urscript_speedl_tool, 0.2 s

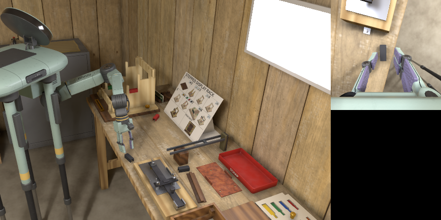R -159 971 1360, 16 97 -20, -78 -1 -63, 42. Base. Camera 1051, 2 48 88, 100 -4 0

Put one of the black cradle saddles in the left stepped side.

speedl(in_tool([-0.011, -0.013, 0.038, 0.00, 0.00, -0.02]), a=5)
rq_move(165)
set_base([0.000, 0.000, 0.00])
